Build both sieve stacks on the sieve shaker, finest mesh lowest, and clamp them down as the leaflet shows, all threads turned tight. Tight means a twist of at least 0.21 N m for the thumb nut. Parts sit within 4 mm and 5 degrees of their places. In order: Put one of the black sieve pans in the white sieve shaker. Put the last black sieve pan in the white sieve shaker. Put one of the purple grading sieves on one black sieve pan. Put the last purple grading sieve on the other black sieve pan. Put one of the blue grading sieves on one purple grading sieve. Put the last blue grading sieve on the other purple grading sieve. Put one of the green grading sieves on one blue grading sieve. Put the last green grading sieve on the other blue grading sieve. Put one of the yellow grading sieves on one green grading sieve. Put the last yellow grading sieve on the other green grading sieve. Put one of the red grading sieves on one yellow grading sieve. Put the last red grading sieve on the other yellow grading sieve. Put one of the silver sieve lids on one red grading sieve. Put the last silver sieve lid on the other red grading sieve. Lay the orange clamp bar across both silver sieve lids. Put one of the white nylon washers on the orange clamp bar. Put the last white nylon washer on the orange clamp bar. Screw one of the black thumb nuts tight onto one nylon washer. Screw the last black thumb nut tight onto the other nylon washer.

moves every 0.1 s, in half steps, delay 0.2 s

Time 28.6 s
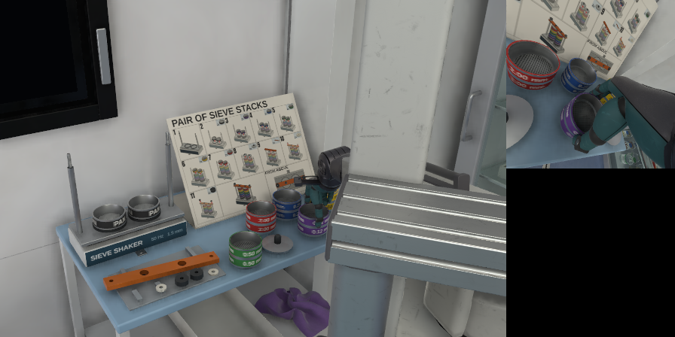C527 R543690563500600500489500599081t515500622i524596621m506596623r492531578l482532570e557634513

R501480502t501519498i500487502m500489499r500499496l502499496
R497460500t501519498i500486502r500499496l501499496
R478444495500496500500r500499496l501499496
R454438491500494500500t501521499i499488502m500493500r500499496l501500496
R427448488500490500500t502519499i499490501m500495500r500499496
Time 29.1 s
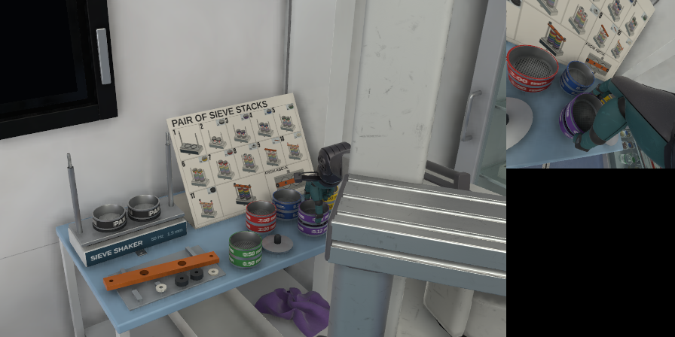C527 R542684563500600500489500599074t514502622i525593622m506590623r492530572l483530563e555628513

R408462483500490500500t502517500i498491502m500496500r500499496l500500498
R398474481501488502500t502520499i498489501m500494499r500499496l500500498
R395482480500488503500t502522499m500494500r500500496
R395488480498488501500l500501499
R395488480498490501500t502519499m500495500
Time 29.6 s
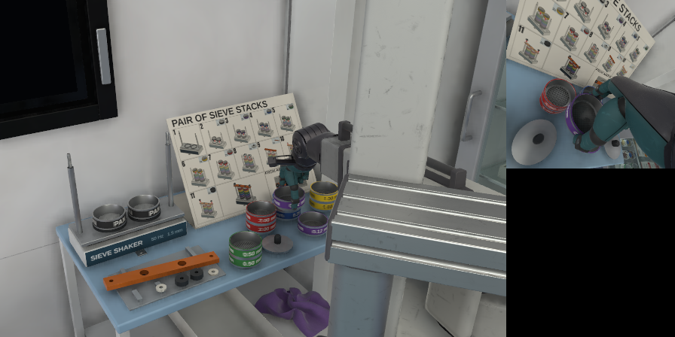C527 R520674559500600500480500598075t515502622i524593622m506590623r492528566l483530558e538621510

R395488480501490502500t502516500i499492502m500496500r499501497
R395488480501488502500t502514500i500493502m500497500
R395490480498488501500t501512500i500493501m500498500
R395490480498488501500t501515500i499490502m500496500r500500499
R395488480500488503500t501521499i499488502m500494500
